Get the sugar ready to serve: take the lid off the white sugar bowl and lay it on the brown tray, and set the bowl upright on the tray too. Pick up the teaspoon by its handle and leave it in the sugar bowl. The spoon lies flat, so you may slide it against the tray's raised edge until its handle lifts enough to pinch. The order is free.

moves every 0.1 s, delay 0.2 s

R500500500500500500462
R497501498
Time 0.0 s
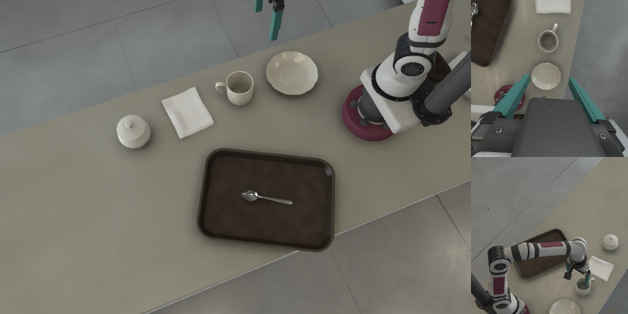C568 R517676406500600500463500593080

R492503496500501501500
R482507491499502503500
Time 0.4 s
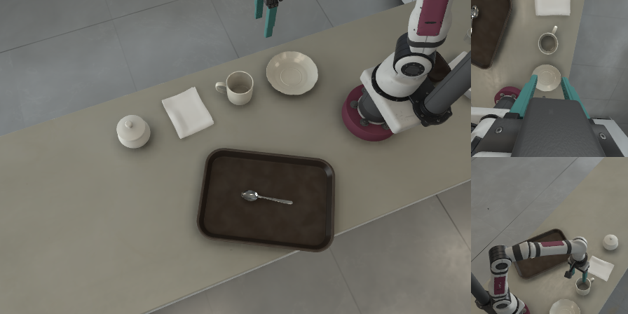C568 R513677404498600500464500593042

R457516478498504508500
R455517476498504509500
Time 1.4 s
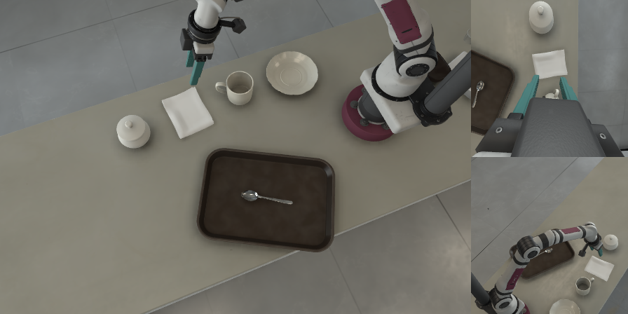C568 R467695379471596495478498597042

R454516476498504510500
R453516476498504510500
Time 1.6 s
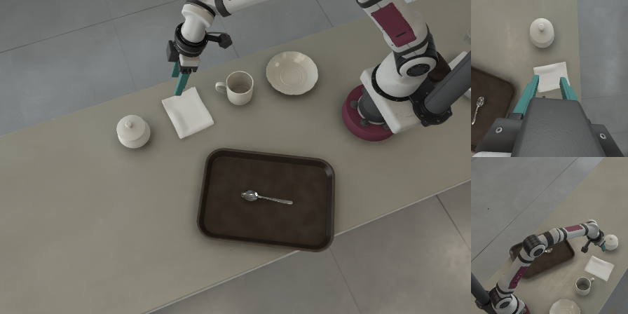C568 R457699374465594495481499598042

R454516477497504510500
R458519479497504509500
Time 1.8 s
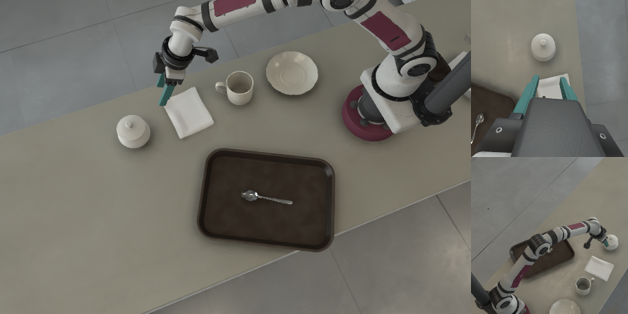C568 R447702369459591495484498599042

R465524484498503507500
R476523489499502505500
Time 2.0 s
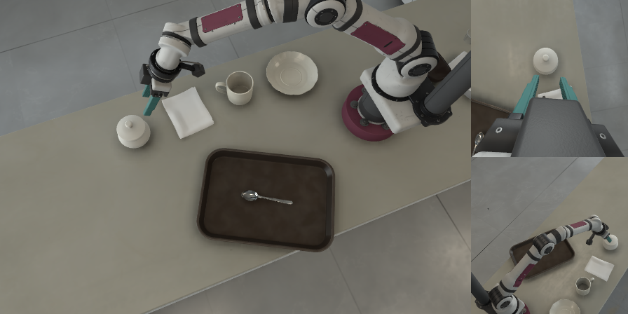C568 R440705366455589494486499599042

R486518495
R493511499
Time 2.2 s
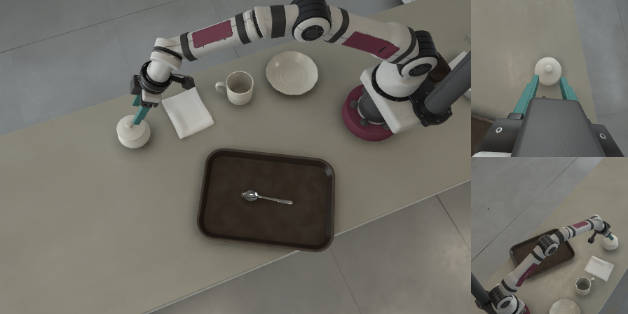C568 R433711362452587495489500599042

hold
hold
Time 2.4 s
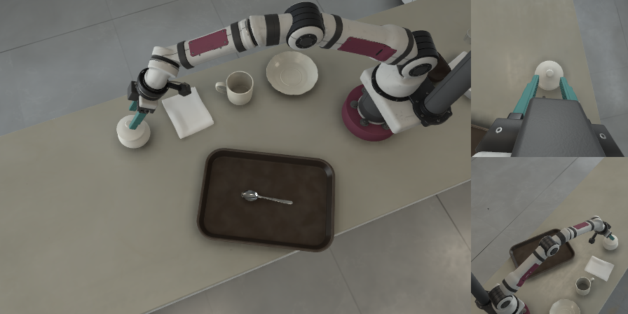C568 R432714362451587495489500599042

hold
hold
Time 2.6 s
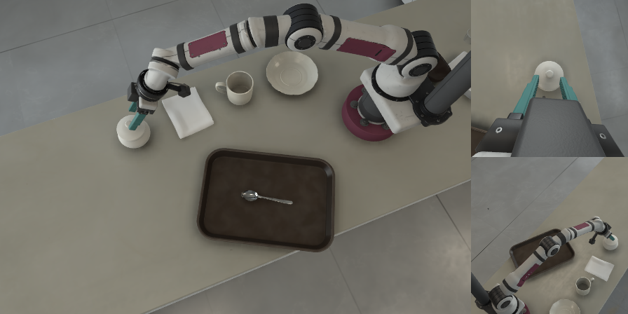C568 R431714362451587494489500599042

R498504500
R495508499
R493512499
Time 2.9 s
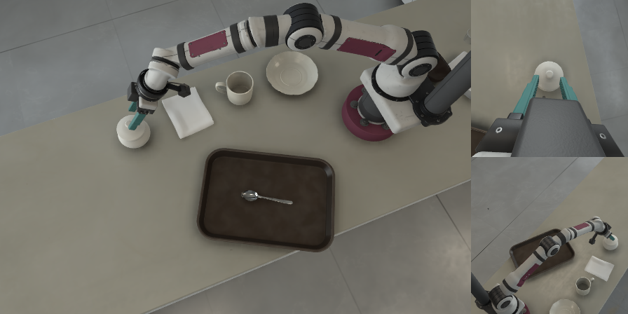C568 R431714362450587494489500599042

R492515499
R492514499
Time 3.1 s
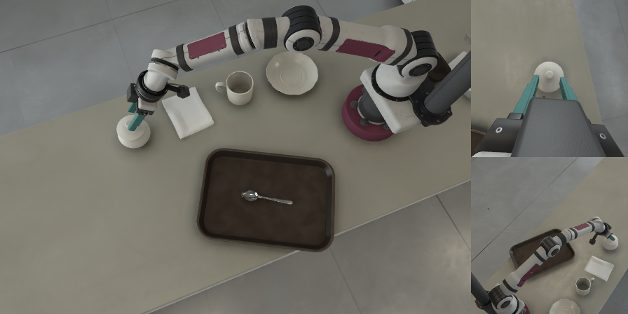C568 R430716361451587494489500599042

R494511499
R496506500
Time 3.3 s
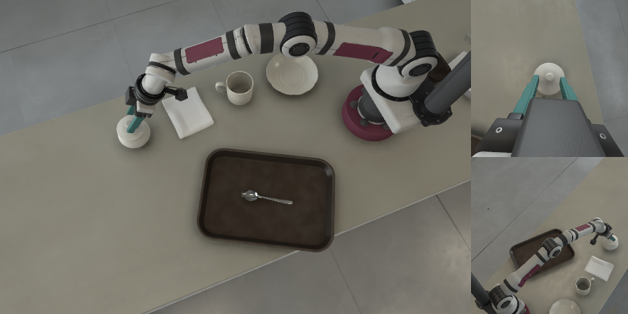C568 R428720361451587495489500599042

hold
R500500500
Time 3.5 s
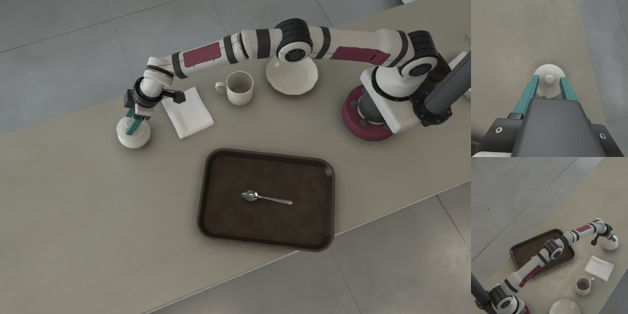C568 R427722361451587494489500599042

R500500500500500500470
R500500500
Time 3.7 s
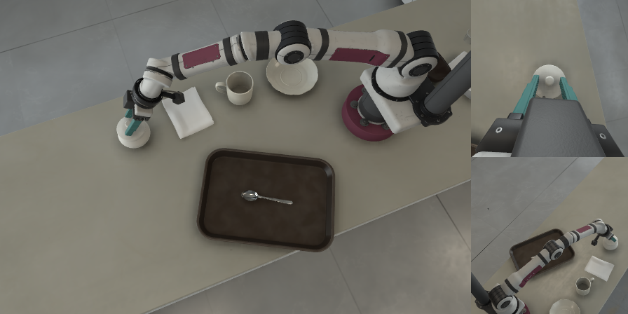C568 R427722361450587494489500599042

hold
hold
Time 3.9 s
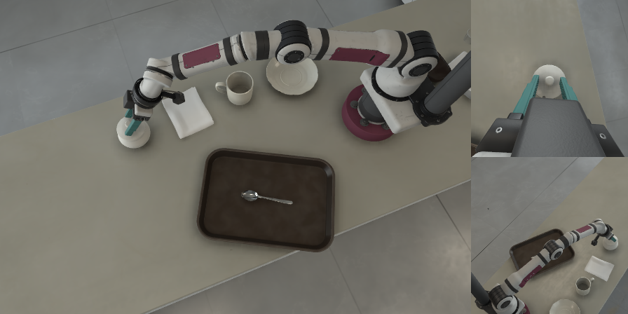C568 R427722361451587494489500599034

hold
hold
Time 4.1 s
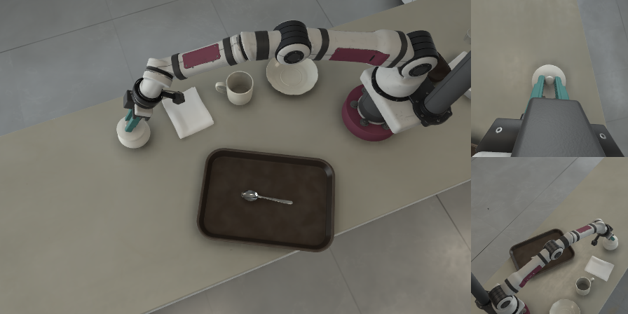C568 R427722361451587494489500599019

R500499500500500500492
R500494500
R500487499
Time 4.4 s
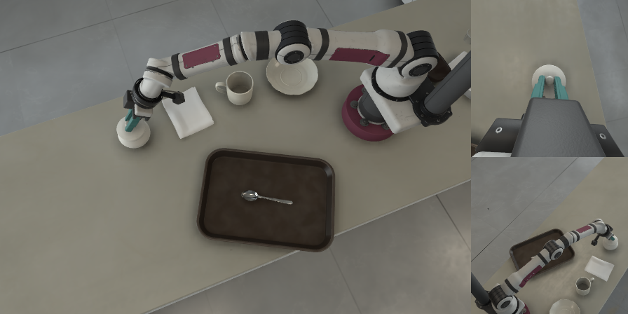C568 R427722361451587494489500599019

R503479496
R507475494
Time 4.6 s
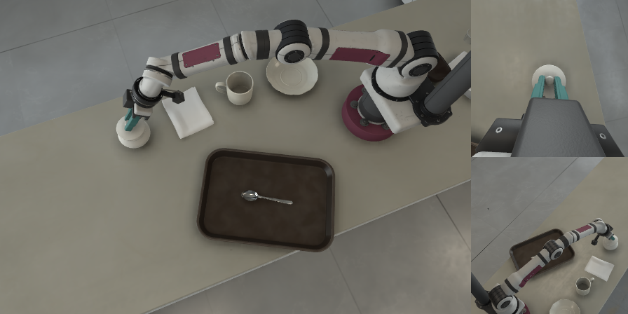C568 R427719361451587494489500599018

R509480493
R509487492
